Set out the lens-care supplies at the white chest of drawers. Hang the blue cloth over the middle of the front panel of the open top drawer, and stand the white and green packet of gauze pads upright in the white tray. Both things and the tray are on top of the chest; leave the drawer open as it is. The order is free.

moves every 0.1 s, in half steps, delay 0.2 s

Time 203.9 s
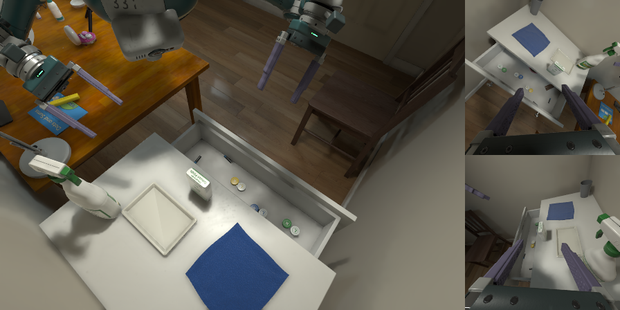C559 R429602334574559468441534427080e353596388 L522597349462580454409458502080e544584420

hold
R509502496499500502500
R525506490497498505496
R550514482495498508500
R567520474492498509496
R580524468490498512500
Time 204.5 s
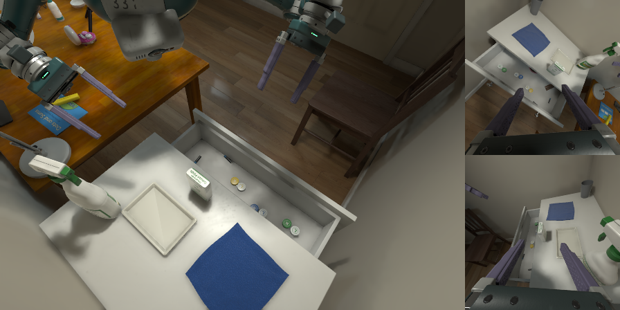C559 R432603332573560468441532426076e355596386 L522597349462580454409458502080e544584420

R589524464489498514497
R593524462489498514500
R593526462487496513497
R592528464487496513500
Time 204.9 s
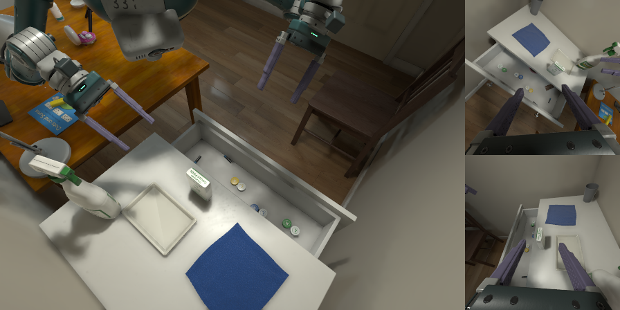C559 R449607326568564464440521423069e368600375 L522597349462580454409458502080e544584420

R592526464486498515497
R589524464489498514500
R580522468490498512500
R561518475492498509500
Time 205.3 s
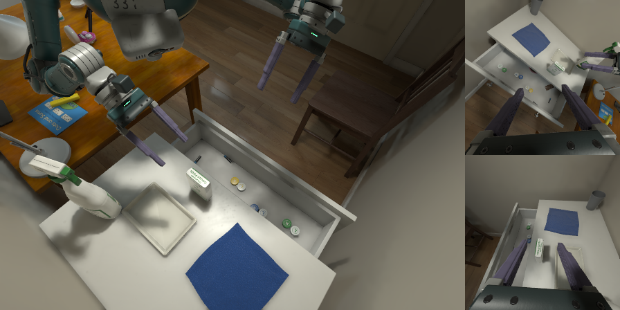C559 R468613319563567460440508420063e385601366 L522597349462580454409458502080e544584420

R543512485494498506500
R524506492496500502500
hold
R501502498500500500500
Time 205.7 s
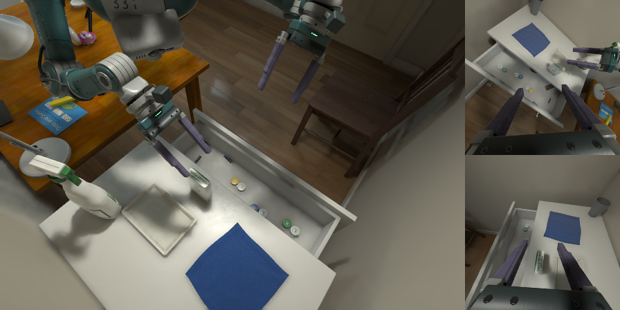C559 R479616314559569458441501419063e398598362 L522597349462580454409458502080e544584420

hold
hold
R500502500 L500502500
R500510500e504514505 L500512500e500510500
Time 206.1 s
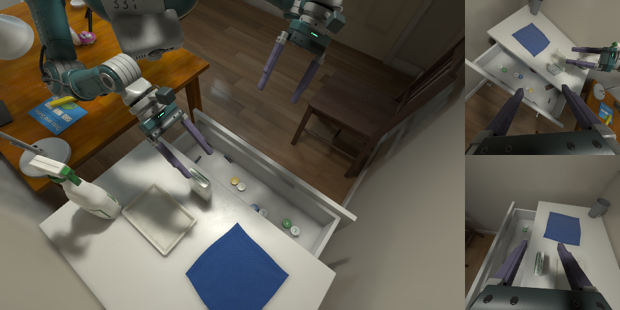C559 R480616314559569457441500419063e399598362 L522597349462580454409458502080e544584420

R500528500e505530503 L500528500e500528500
R500544500e502544501 L500542500e500542500
R500554500e499550502 L500552500e497552501
R500554500e498550503 L500556500e496552502
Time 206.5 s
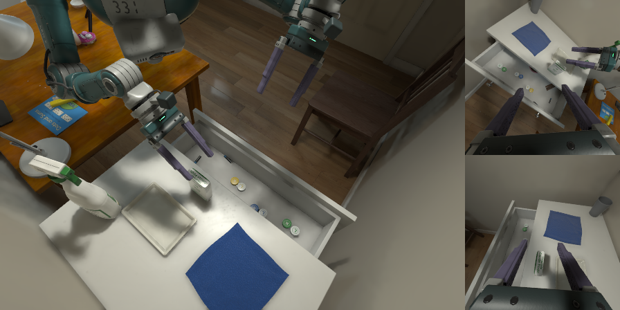C559 R480620314559569458441500419063e399601363 L522600349462580454409458502080e543586420

R500550500e499546502 L500550500e498548503
R500544500e500544500 L500544500e500544500
R500534500e502540497 L500532500e505538496
Re503526495 L500518500e505524496
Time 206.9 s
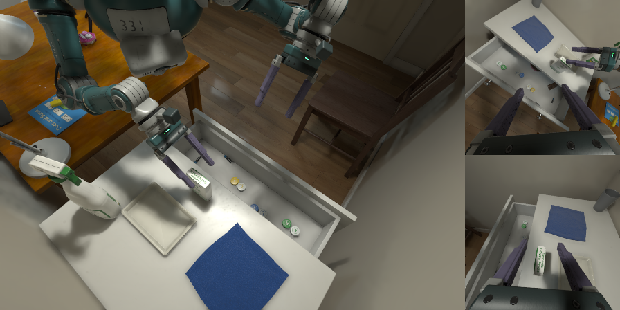C559 R480631314559569457441500419063e399610363 L522611349462580454409458502080e543596421

hold
hold
R500502500
hold
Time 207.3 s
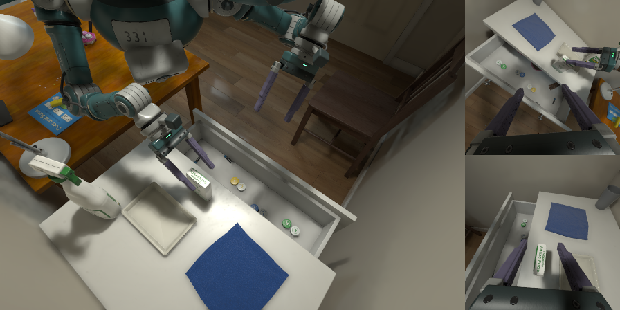C559 R480634314559569457441500419063e399616362 L522614349462580454409458502080e544601420

hold
R500518500500504500497
R499536502500506500500
R499554502500506500500
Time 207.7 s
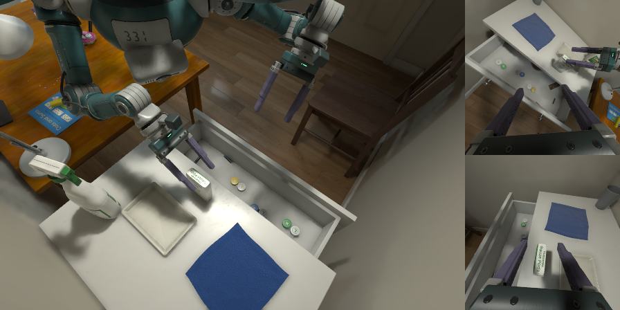C559 R480634314559569457441500419063e399616362 L522614349462580454409458502080e544601420

R497562501499506502500
R497566501500504500497
R499562502
R500550500500500500497
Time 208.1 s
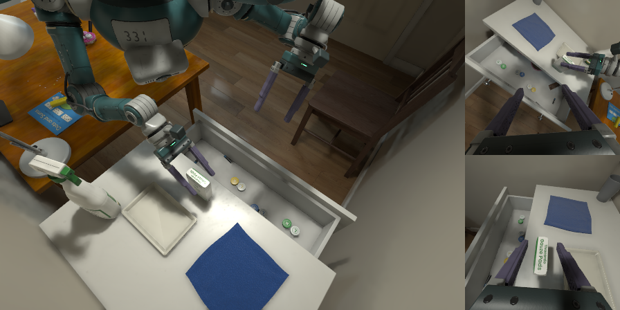C559 R479645314557569455438500422057e399619366 L522614349462580454409458502080e544601420

R500536500
R500520500500500500497
hold
R500502500500500500497
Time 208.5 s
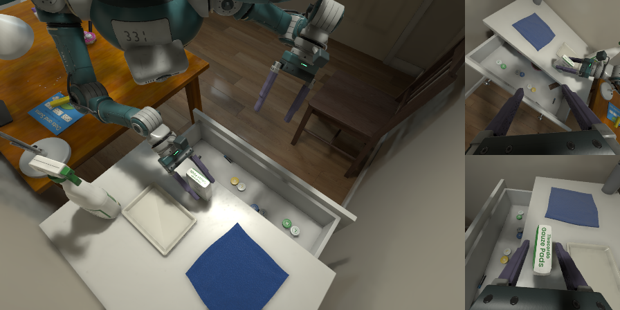C559 R479654314557569455437500422051e398621369 L522614349462580454409458502080e544601420

hold
R500500500500500500497
hold
R500500500500500500497
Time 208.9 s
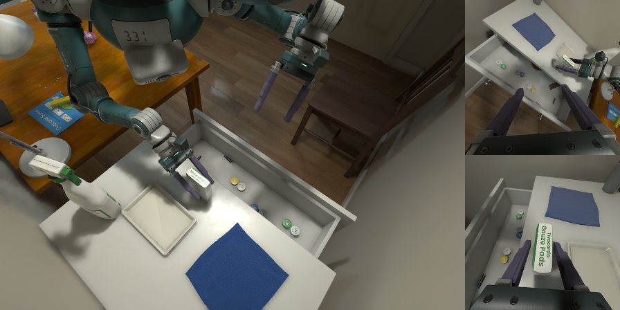C559 R479655314557569455437500422045e398621370 L522614349462580454409458502080e544601420

hold
R500500500500500500497
hold
R500500500500500500497
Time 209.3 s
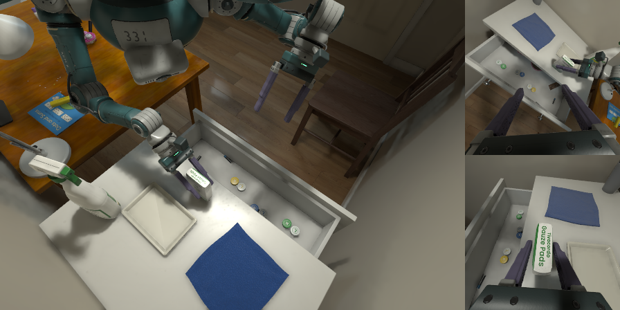C559 R479655314557569455437500422039e398621370 L522614349462580454409458502080e544601420

hold
R500500500500500500497
hold
R500500500500500500497
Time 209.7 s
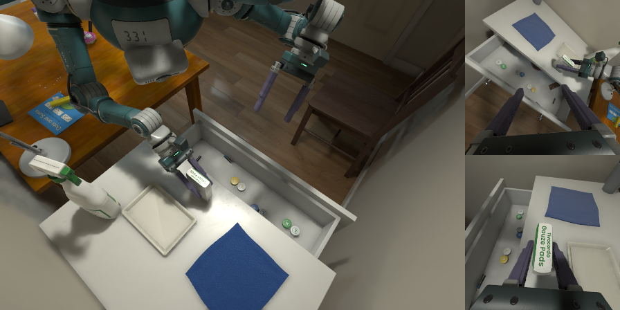C559 R479655314557569455437500422033e398621370 L522614349462580454409458502080e544601420

hold
R500500500500500500497
hold
R500500500500500500497
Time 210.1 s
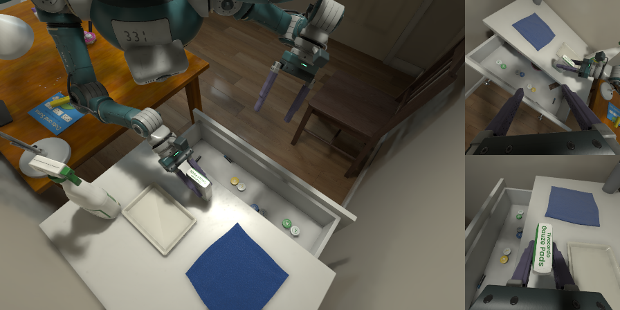C559 R479655314557569455437500422027e398621370 L522614349462580454409458502080e544601420

hold
hold
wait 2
R500478500
R497456498500502500500
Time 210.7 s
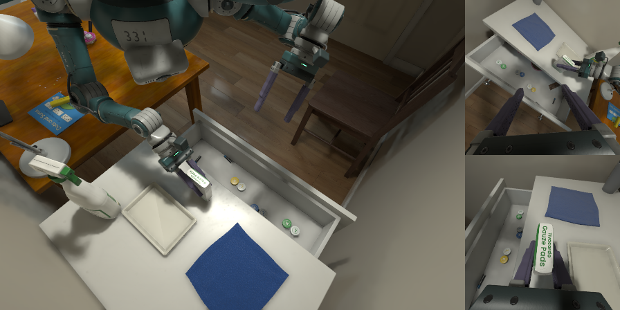C559 R479655314557569455437500422026e398621370 L522614349462580454409458502080e544601420

R485446486500508500500
R471454472500516500500
R453474455500528500500e476478468
R440494442500538500500e456460450
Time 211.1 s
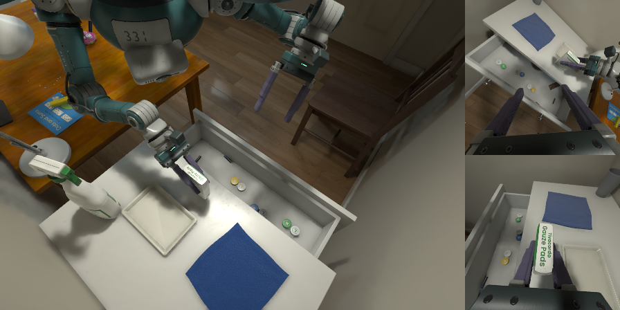C559 R477647313555569453435500424026e398620368 L522614349462580454409458502080e544601420

R431504434500540500500e451448443
R428508435500540500500e459446450
R430510439500540500500e469450459
R437508446500538500500e482460469
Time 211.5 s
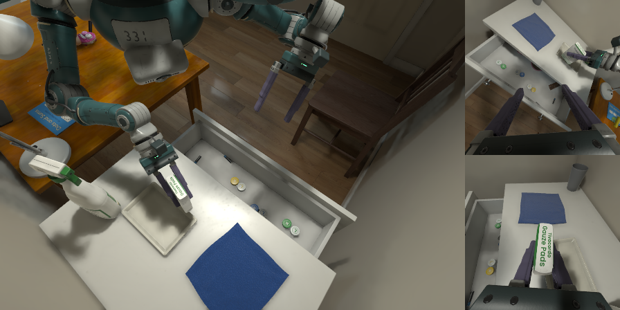C559 R465645301542569440418500443026e391614360 L522614349462580454409458502080e544601420

R453506458500528500500e491472480
R468504472500518500500e496484488
R484502488
hold
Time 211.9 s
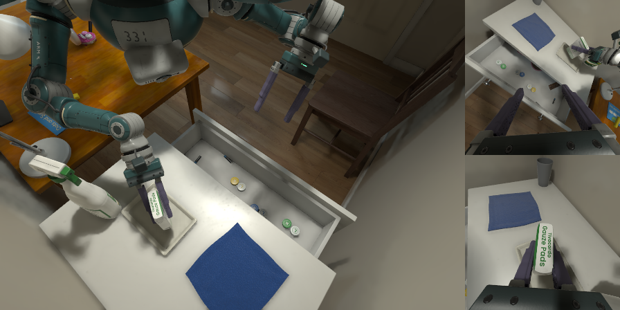C559 R454647291527568432407500463026e387605353 L522614349462580454409458502080e544601420

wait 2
R500500500
R500502500
R500510500e501496498
R502518501e502494497
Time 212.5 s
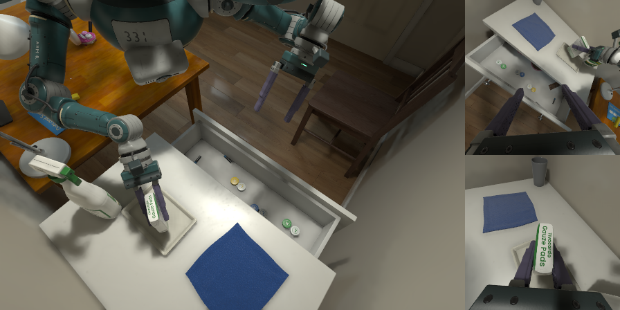C559 R453647290526568432407500465026e386605352 L522614349462580454409458502080e544601420

R500524500500502500500e502490494
R500526500e504492493
R500524500e503490492
R500520500e502492494
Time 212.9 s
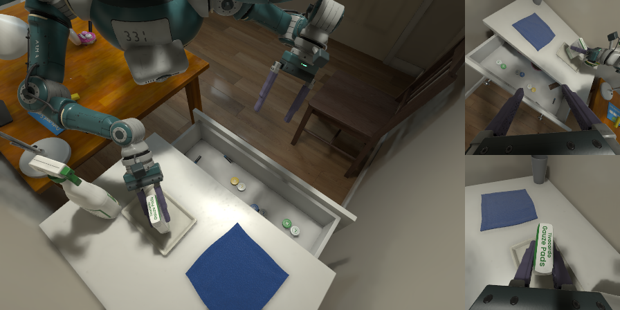C559 R453651290525568432406500465026e386604352 L522614349462580454409458502080e544601420

R500512500e502494497
hold
hold
hold
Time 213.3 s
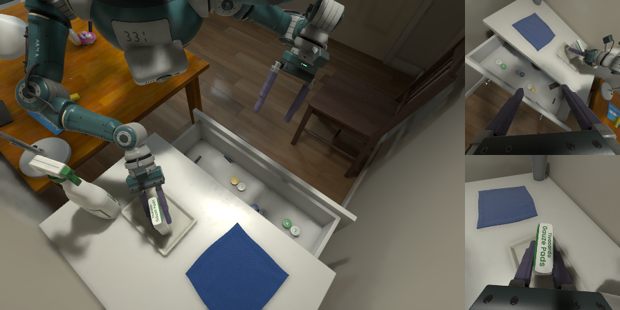C559 R453654290525568431406500465026e387602351 L522614349462580454409458502080e544601420

R500502500500500500528
hold
hold
hold
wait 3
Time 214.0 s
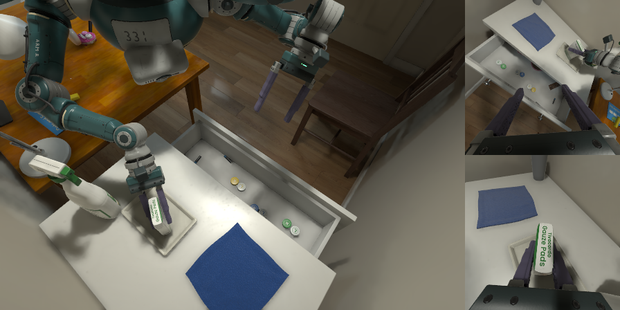C559 R453654290525569432406500465032e387602351 L522614349462580454409458502080e544601420

hold
R500496500
R500484500
R498466499500500500505
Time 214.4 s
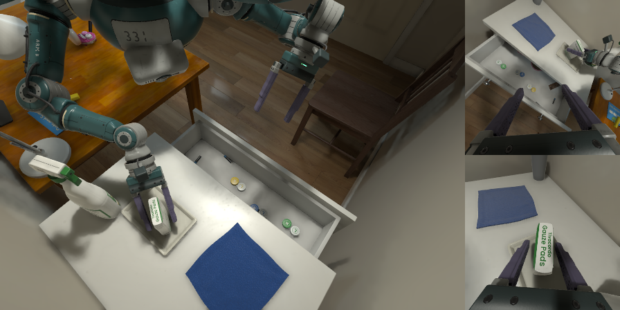C559 R453654290525568432406500465054e387602351 L522614349462580454409458502080e544601420

R498442499
R500422500500500500508
R501410503
R498408503
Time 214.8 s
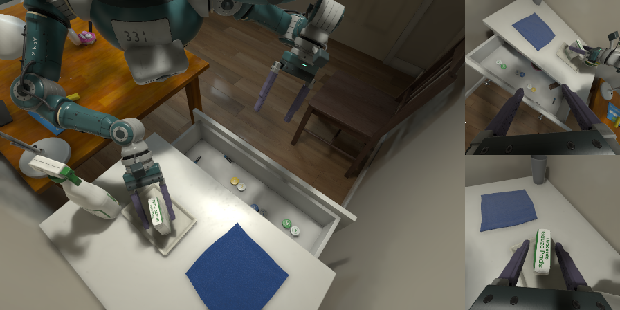C559 R453648290525568432406500465054e386599349 L522614349462580454409458502080e544601420

R496416510
R495428516
R495446516
R495464511
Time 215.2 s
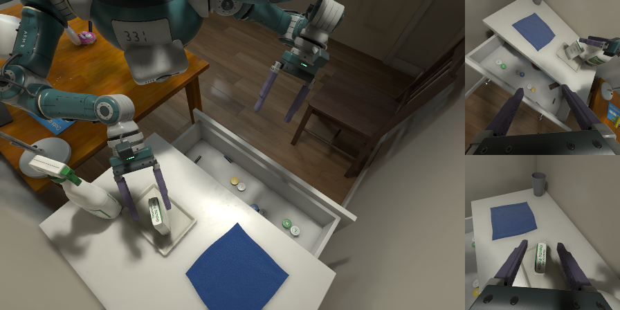C559 R453630291525568432406500465062e384592346 L522614349462580454409458502080e544601420

R498484506
R499494502
hold
R500500500
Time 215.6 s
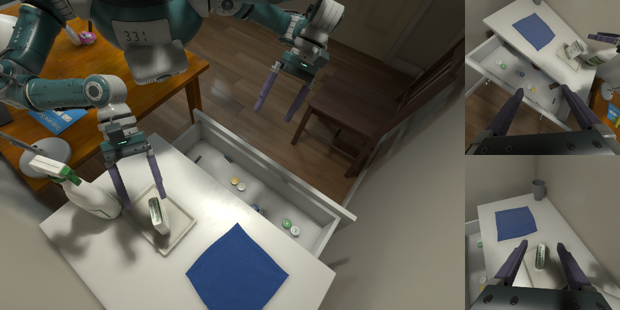C559 R452622293525568432406500465062e382588345 L522614349462580454409458502080e544601420

hold
L499504490498498499497
L496514473498496496500
L493526448494492491492
L490538423491488487500
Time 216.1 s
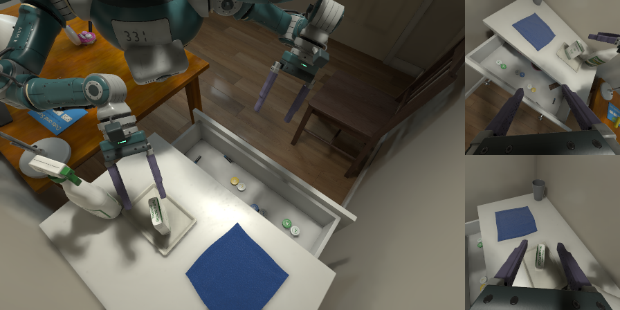C559 R452622294525568432406500465062e382588345 L522615349462580453409458502080e544601420

L488544404489484484486
L486548399489484481500
L488550397487484482494e495506433
Re498492499 L489550395487482482500e472536421
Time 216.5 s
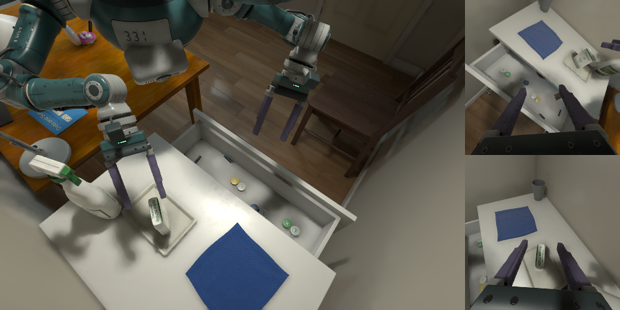C559 R452622294525568432406500465062e382588345 L520622335473581448406466496066e546598415

L485548393486482481494
L485548393486484481500
L484550395486484481494
L486550396489482481500
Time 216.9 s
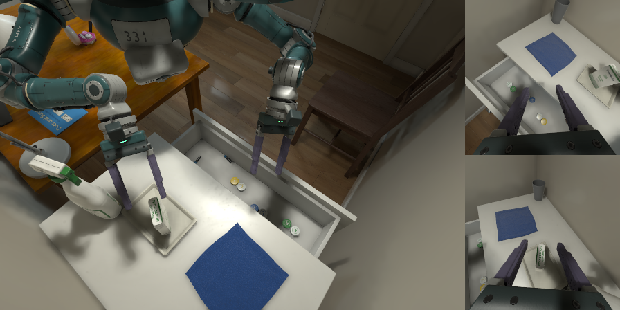C559 R452621293525568431406500465062e382587345 L518632314490579439403478488054e542603400

L484548395489482481495
L484548395487484482500
L482548403487486482495e443486426
L482544413489486484500e466452424
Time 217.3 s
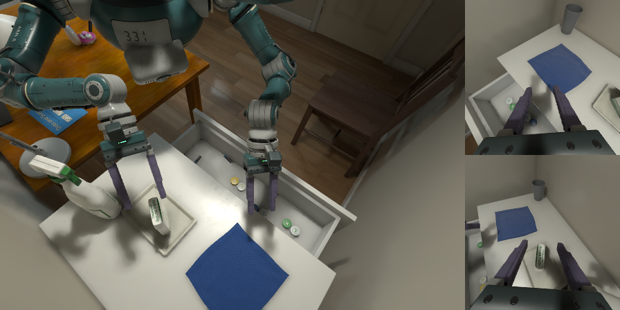C559 R452622293525568432406500465062e382587345 L516642293507574433403489478043e528610384

L493532426491488485500e471442427
L498520447492490490500e466456445
L497512467494494494500e471474467
L498506485
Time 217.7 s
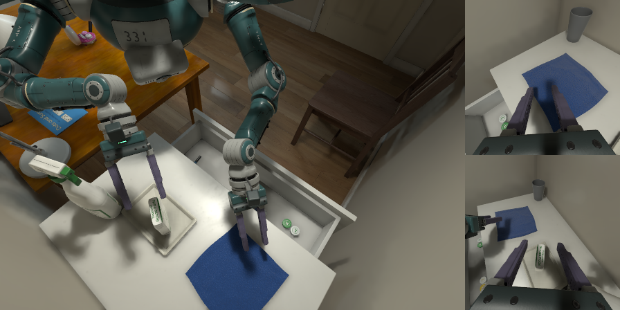C559 R452622293525568432406500465062e382588345 L513651275521568430405498469038e519604369

L500502496498500499497
L500500500500500500497
L500500500500500500497
L500500500
